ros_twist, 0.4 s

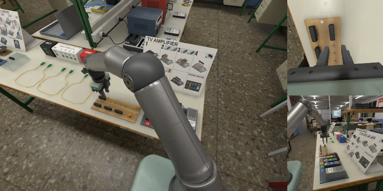R 358 536 82, 0 0 -100, 100 0 0, 30. Camera 2 174 677, 56 19 -81, 33 -94 0

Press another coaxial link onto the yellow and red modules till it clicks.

twist: {linear: {x: -0.012, y: 0.072, z: -0.034}, angular: {x: 0.00, y: 0.00, z: 0.00}}
gripper: {position: 0.030}
